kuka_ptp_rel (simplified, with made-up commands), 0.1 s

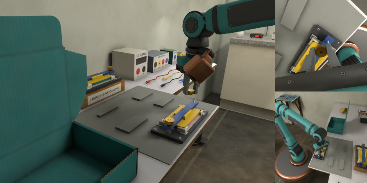R joints 36 -21 126 1 75 -153, 361 -215 888, 1 0 -100, -89 -45 -1, 26. Camera 386 539 1160, 20 -91 -36, -97 -23 3

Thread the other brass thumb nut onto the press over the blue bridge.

PTP_REL {A1 0.68, A2 0.04, A3 0.26, A4 0.36, A5 -0.07, A6 -1.98}
GRIP(15.1)
